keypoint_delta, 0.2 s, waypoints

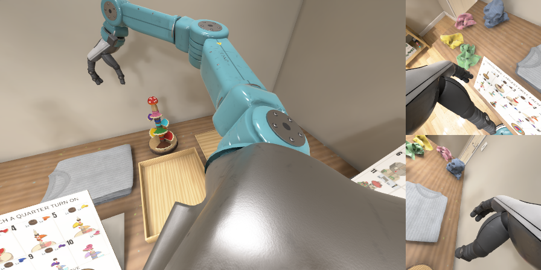R -341 238 545, 0 100 0, -100 0 7, 73, tips 15 3 124, 24 91 125, 7 90 125. L -546 225 -31, 42 86 27, 88 -47 12, 96, tips 15 12 123, 21 -106 124, 4 -106 125. Base. Head -71 43. Camera 631, 0 69 73, 100 0 0

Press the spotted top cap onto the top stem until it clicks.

done
